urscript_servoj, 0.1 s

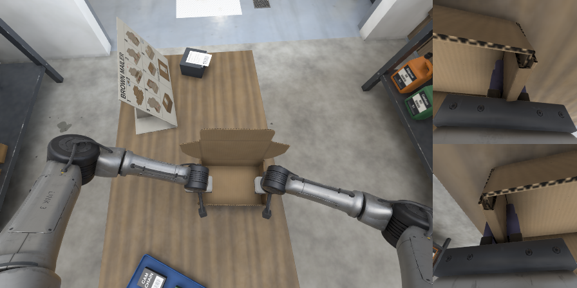R joints 40 41 -86 107 44 -73 68, 355 -175 836, 0 1 -100, -5 100 1, 9. L joints 60 24 -115 102 51 -65 96, 346 75 830, 0 2 -100, -5 100 2, 9. Torso joints 495. Base. Head 3 68. Camera 217 3 1619, 38 2 -93, 6 -100 0
servoj([0.6917, 0.7196, -1.5051, 1.8590, 0.7736, -1.2802, 1.1867]) # right
rq_move(230) # right
servoj([1.0430, 0.4103, -1.9986, 1.7742, 0.8985, -1.1364, 1.6841]) # left
rq_move(231) # left
set_torso([0.495])
set_base([0.000, 0.000, 0.0000])
set_head([0.0580, 1.1833])

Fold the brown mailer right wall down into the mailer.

servoj([0.6805, 0.7094, -1.5096, 1.8309, 0.7621, -1.2604, 1.1792]) # right
rq_move(236) # right
servoj([1.0434, 0.4030, -2.0002, 1.7720, 0.8960, -1.1505, 1.6942]) # left
rq_move(243) # left
set_torso([0.494])
